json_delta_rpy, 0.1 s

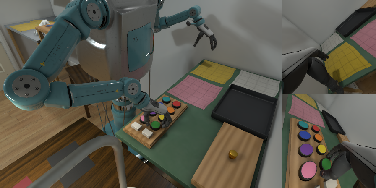R 347 -211 36, 0 0 -100, 83 56 0, 49, tips 15 15 124, 21 79 126, 4 79 125. L 333 460 144, 0 0 -100, -100 0 0, 96, tips 15 12 123, 21 -106 124, 4 -106 125. Base. Camera 554 -647 552, -43 67 -60, 84 54 -1

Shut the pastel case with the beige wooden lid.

{"right": {"position": {"x": 0.0, "y": 0.0, "z": 4.0}}}
